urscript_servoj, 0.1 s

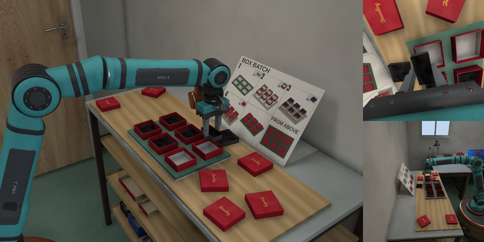R joints -4 16 83 0 80 -98, 823 52 107, 0 1 -100, -98 -21 0, 39. Camera 348 -932 780, 30 81 -50, 94 -34 0
servoj([-0.0664, 0.2867, 1.4436, 0.0052, 1.4037, -1.7175])
rq_move(165)

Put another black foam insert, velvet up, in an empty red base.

servoj([-0.0507, 0.2540, 1.5145, 0.0051, 1.3681, -1.7617])
rq_move(174)
